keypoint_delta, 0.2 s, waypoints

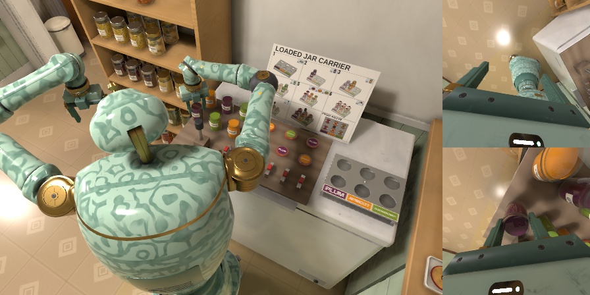R -140 875 860, 0 100 -1, 96 0 28, 52. L -468 720 686, 0 100 0, 99 0 15, 110. Base. Camera 968, -3 80 60, 100 4 0

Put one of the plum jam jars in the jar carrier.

R515408492513499504487499497 L500500499500500501500500501 B500500501
